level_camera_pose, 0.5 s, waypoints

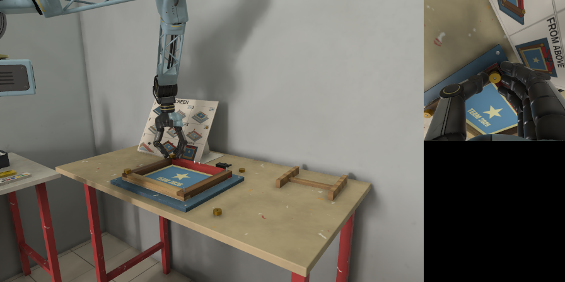R -181 367 1260, 3 100 0, 96 -3 29, 24, tips 0 -24 176, 30 21 178, 0 24 179, -30 19 178. Camera 433, -1 25 97, 100 2 0
R455592565503600500596497529024t500500500i500500500m500500500r500500500

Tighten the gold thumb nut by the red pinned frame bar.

R455592565502600497583496444005t500512496i500494498m500492498r500494498
